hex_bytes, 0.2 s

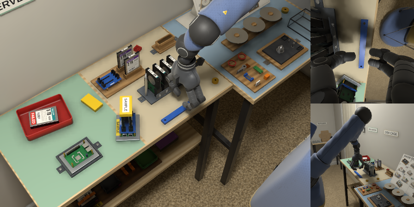R 102 1106 872, 0 100 0, 64 0 -77, 32, tips 0 -28 159, 15 26 160, -15 27 160. Camera 1170, 0 79 61, 100 0 0

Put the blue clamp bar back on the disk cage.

80A82F925800800800C95800800800800800800800800800
